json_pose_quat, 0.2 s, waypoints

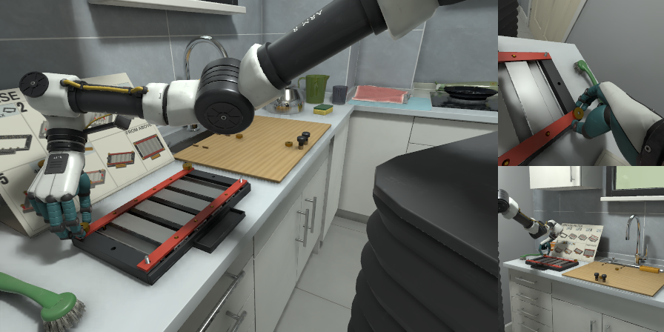R 483 -472 44, -1 0 -100, 33 95 0, 27, tips 15 26 124, 23 68 125, 6 68 125, -10 40 66, -22 39 60. Base. Camera 359 48 359, -36 -83 -43, -92 40 -2
{"arm": {"position": [0.483, -0.472, 0.044], "rotation": [0.003, -0.165, -0.986, -0.002], "gripper": 0.027, "thumb": [0.015, 0.026, 0.124], "index": [0.023, 0.068, 0.125], "middle": [0.006, 0.068, 0.125], "ring": [-0.010, 0.040, 0.066], "little": [-0.022, 0.039, 0.060]}, "base": [0.000, 0.000, 0.000]}

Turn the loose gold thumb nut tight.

{"arm": {"rotation": [0.004, -0.207, -0.978, 0.000], "gripper": 0.017, "thumb": [0.015, 0.031, 0.124], "index": [0.023, 0.063, 0.125], "middle": [0.006, 0.063, 0.125], "little": [-0.021, 0.039, 0.060]}}
